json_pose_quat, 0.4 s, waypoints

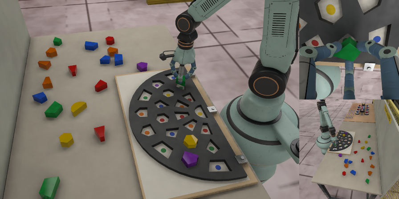R 226 -210 68, 1 2 -100, -45 -89 -2, 32, tips 0 -24 146, 21 12 146, -21 12 146. Base. Camera 576 585 742, -19 -70 -69, -97 24 2
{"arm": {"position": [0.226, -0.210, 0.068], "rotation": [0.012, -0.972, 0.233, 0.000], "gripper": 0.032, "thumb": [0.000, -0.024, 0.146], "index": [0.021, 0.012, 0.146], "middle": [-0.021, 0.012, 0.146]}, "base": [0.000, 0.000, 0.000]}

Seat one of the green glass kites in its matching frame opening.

{"arm": {"position": [0.226, -0.208, 0.065], "rotation": [0.006, -0.972, 0.236, -0.005], "gripper": 0.018, "thumb": [0.000, -0.017, 0.143], "index": [0.010, 0.007, 0.142], "middle": [-0.011, 0.007, 0.142]}}
